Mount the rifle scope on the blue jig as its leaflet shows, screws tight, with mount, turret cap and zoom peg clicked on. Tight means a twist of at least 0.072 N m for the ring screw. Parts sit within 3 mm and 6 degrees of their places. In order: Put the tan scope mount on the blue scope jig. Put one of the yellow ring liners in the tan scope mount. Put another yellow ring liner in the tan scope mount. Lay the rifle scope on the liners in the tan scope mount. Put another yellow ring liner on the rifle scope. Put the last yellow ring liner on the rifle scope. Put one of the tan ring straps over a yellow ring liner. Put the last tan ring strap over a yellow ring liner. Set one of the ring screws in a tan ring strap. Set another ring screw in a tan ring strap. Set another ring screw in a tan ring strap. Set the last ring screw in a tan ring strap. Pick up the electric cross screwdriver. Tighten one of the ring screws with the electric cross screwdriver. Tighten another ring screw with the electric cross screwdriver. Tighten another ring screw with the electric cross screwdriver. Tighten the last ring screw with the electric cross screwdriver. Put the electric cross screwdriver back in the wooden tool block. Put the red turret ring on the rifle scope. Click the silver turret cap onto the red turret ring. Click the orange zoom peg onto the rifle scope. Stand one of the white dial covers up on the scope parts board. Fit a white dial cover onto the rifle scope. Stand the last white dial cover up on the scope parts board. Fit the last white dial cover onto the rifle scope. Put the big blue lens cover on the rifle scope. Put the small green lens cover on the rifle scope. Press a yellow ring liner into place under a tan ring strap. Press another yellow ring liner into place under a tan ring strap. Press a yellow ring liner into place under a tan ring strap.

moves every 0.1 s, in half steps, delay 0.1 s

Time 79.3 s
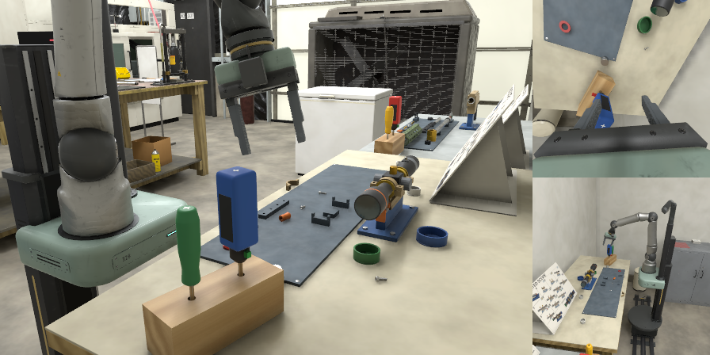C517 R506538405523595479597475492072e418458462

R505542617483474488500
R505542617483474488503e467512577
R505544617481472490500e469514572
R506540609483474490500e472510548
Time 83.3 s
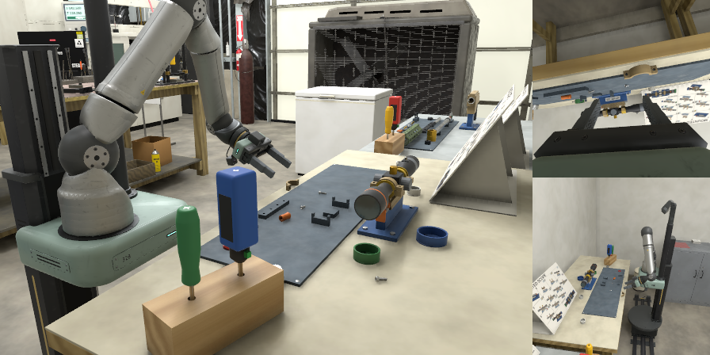C517 R512584531576547455554494584075e459482506

R501514534490496497500
R501506514496498500500
hold
hold
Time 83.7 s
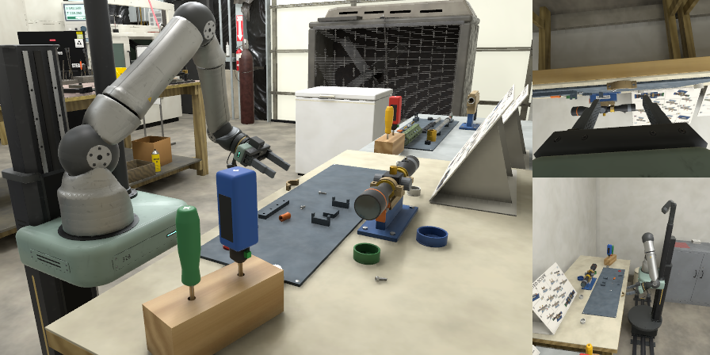C517 R512587540578542454551501586075e461489514

hold
R508512497
R519524492500498498500
R529534487
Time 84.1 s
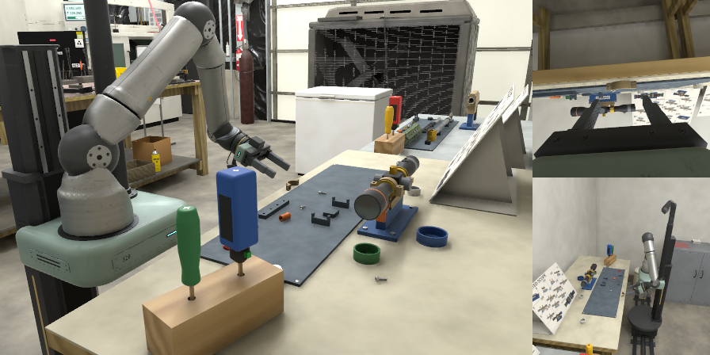C517 R513588540578542454550501586075e461490514

R534534483
R527524486
R517512491
R509504495
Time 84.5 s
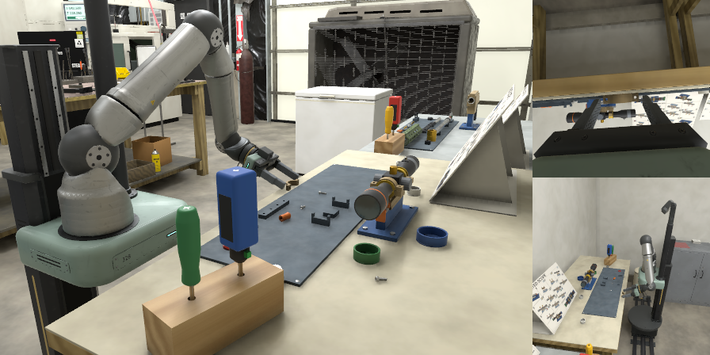C517 R519594537579542455550500587075e465494515

hold
hold
hold
R500500500500500500460
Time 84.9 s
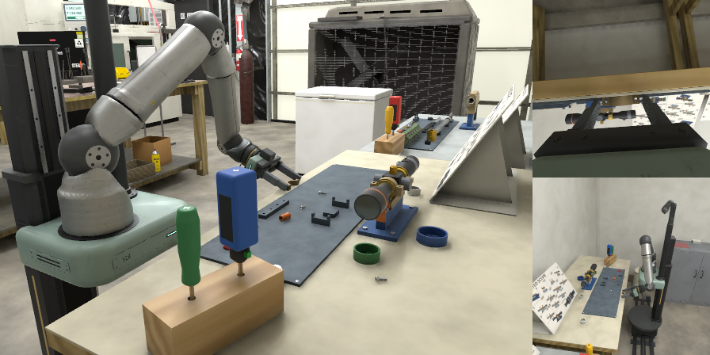C517 R521595536579542455550500587075e466494515

R500500500500500500460
R500500500500500500460
R500500500500500500490
R500500500500500500490
R500500500500500500490
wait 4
R500482500
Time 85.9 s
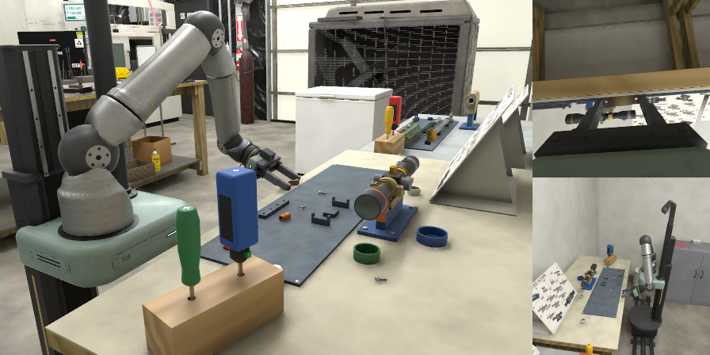C517 R521595536579542455550500587065e466494515

R500466500502500500500
R507468493508502501500
R518476482518506502500
R537474463536514505500
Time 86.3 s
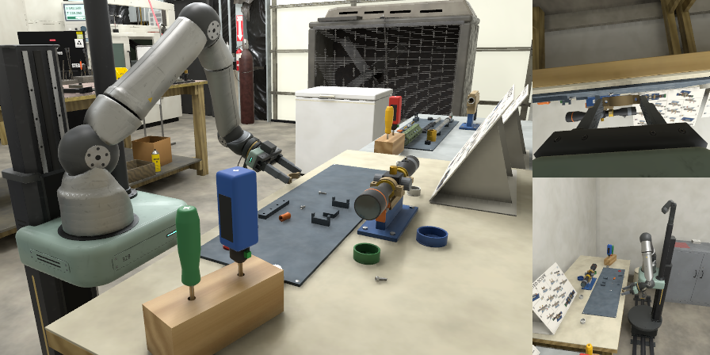C517 R522589535578544456551497586065e464490511

R557468447551520509500
R570464434563528512500
R575464430567534512500
R577462429567538516500
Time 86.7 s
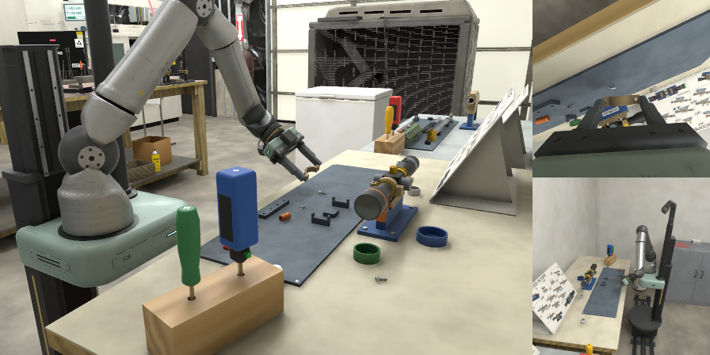C517 R534582522567565465566468568065e463479494

R579462429565540518500
R577460429562544520500
R577460431558548523500
R577460431554550527500e540522409
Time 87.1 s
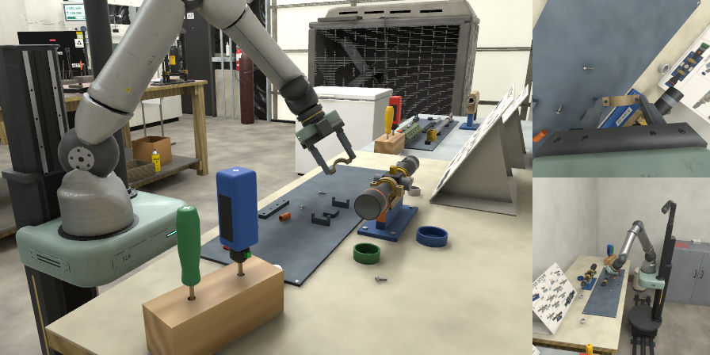C517 R551574507548586483587456523065e462473473

R575462430552550529500
R575466428547552532500
R572472432543552534500
R561492443535546531500
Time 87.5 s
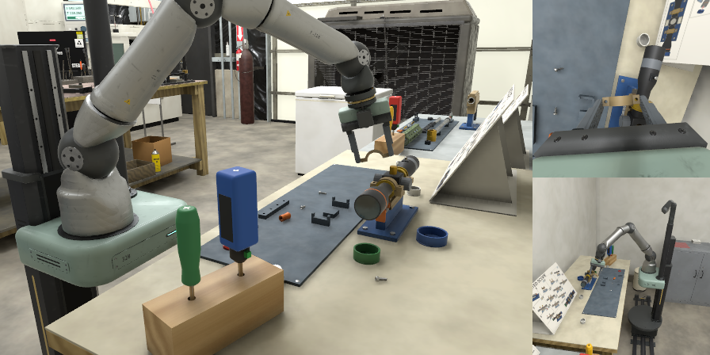C517 R568565491524597504594478473065e473481455

R546510456526536526500
R528522474515522515500
R513522489505510507500
R502512496502504502500
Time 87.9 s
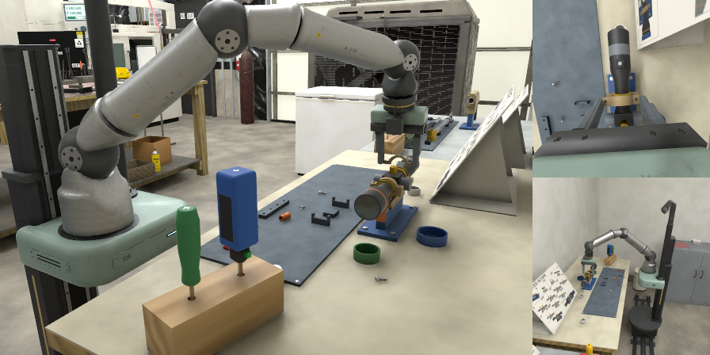C517 R576567483511598516587499451065e484494448

R500506500
hold
hold
hold
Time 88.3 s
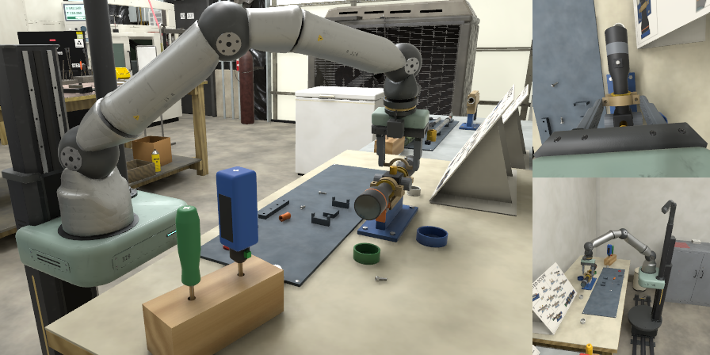C517 R577568482510598517586500449065e485495448

hold
R500502500
R500508498498500500500
R500510496
R500508498
R500506500
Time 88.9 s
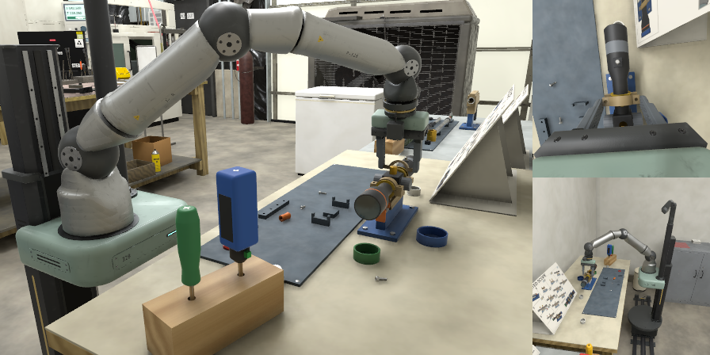C517 R577570482510598516586500449065e485496448

R500506500
R500504500
R502502502
R502502504506500497500
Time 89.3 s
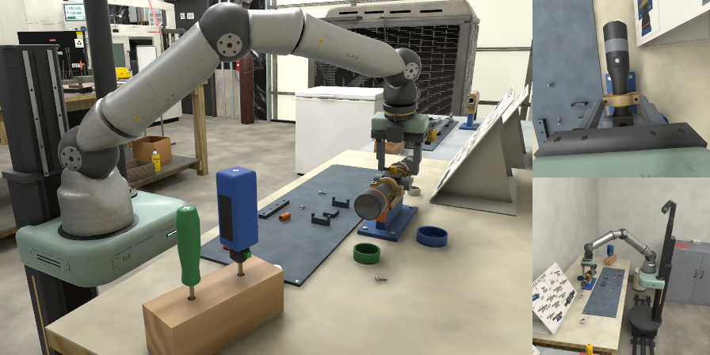C517 R577571482510598516586500449065e486496448

R500504502517500490500
R498504498525500486500
R500502498528500484500
R500504500523500488500
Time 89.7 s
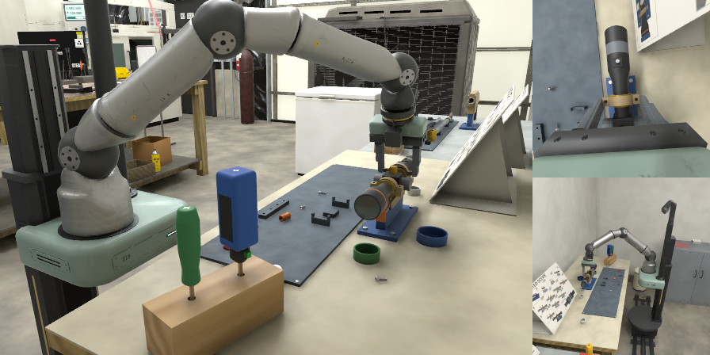C517 R577572482516595527586499449065e483495442

R500504500
R500506500
R500508500
R500506498500500498500
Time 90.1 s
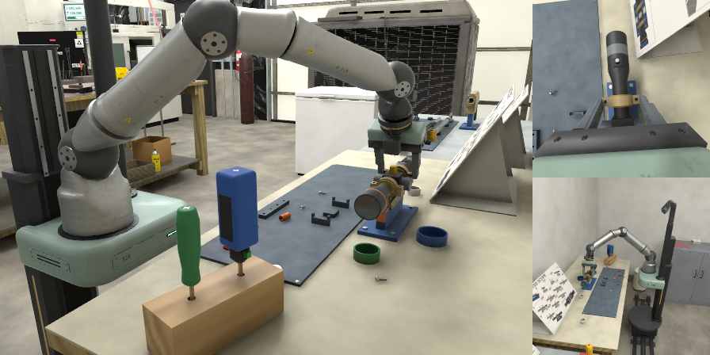C517 R577573483521591536586500449065e481495436

R500506500
hold
hold
R500500500
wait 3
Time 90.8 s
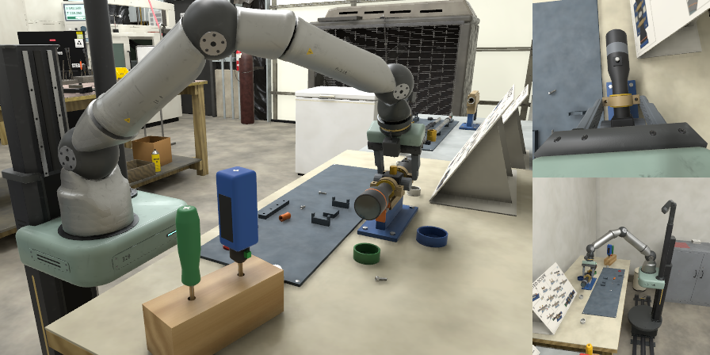C517 R577573482522591536586499449065e481495436

R500500500500500500510
R500500500500500500507
hold
hold
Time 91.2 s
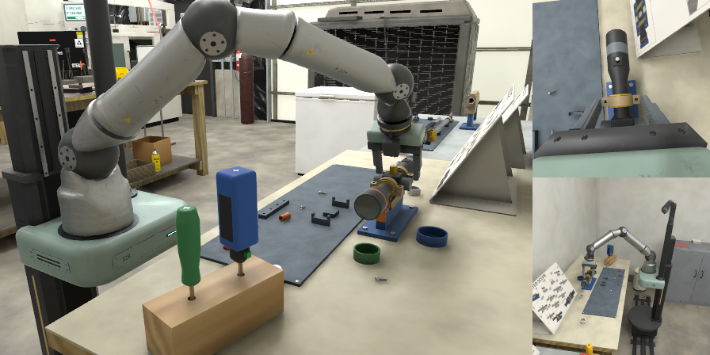C517 R577573482522591536586499449072e481495436

R500498500
R498490496
R497480494
R493468487
R490462483
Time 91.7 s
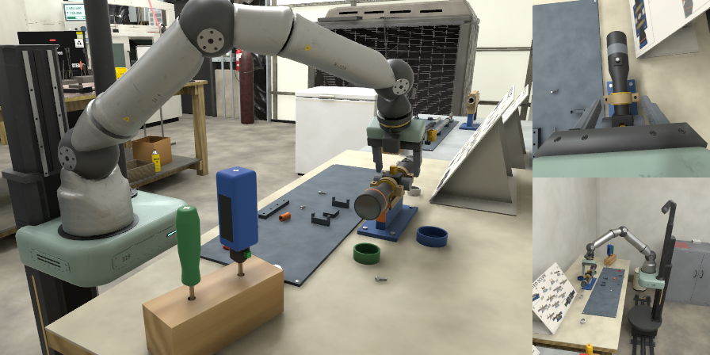C517 R576571482522591536586499449072e480494436

R490468479500504502500
R489478471497508506500
R481480444495518510500
R472480415495530514500
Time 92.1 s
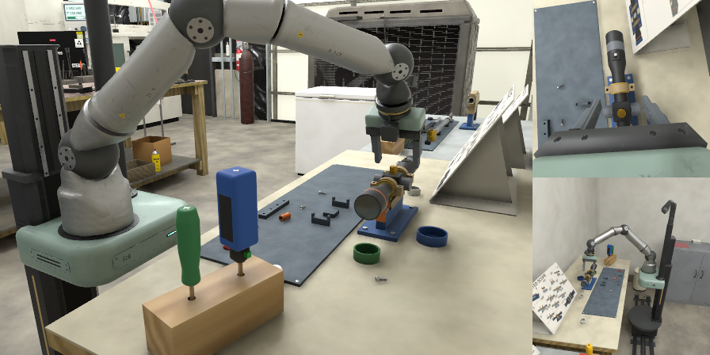C517 R574564475521592534584501446072e476490435

R463488394492538517500
R460498386490540519460
R457500380490542517460
R457502378491544515460
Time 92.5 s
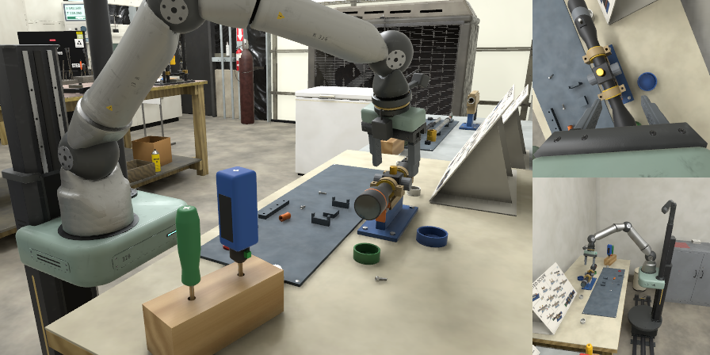C517 R565562452518596523564507424055e469484433

R459504382489546515479
R460512386487544513500
R463530394489540511500
R468550407491534507500
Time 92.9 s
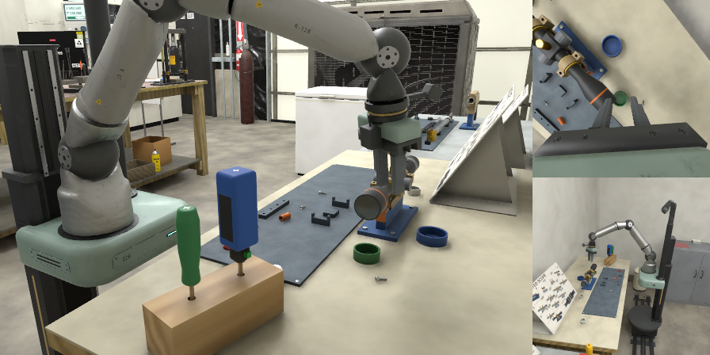C517 R556564426513599510534505406021e462480431

R476572430491526505500
R480582450494520503500
R489566467496512504500
R494544479496508502500
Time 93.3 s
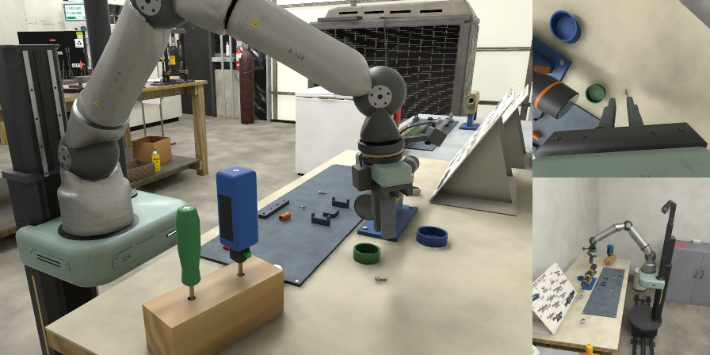C517 R551579412511599503516501401018e464482427

R497520492
hold
hold
hold
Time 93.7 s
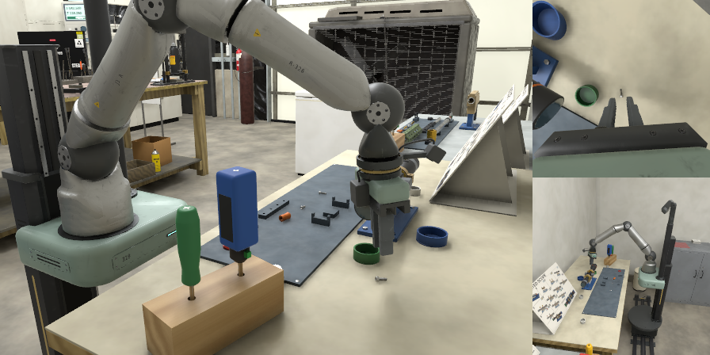C517 R550583410510599501513500401018e465484426

R496510500
R492522499
R490538499
R490548499
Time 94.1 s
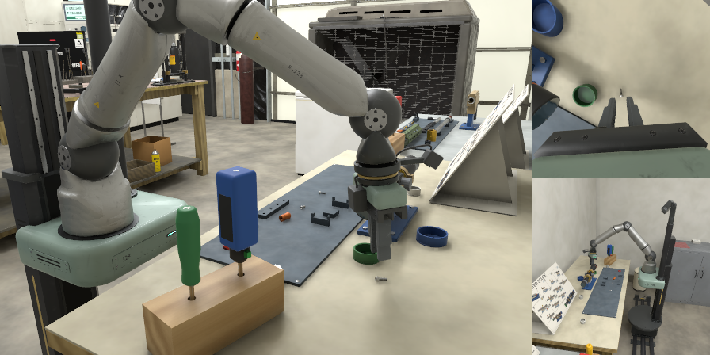C517 R549586410510599501513500401018e465484426

R494548499e509518485
R496540500
R498528500
R502514500500502500500
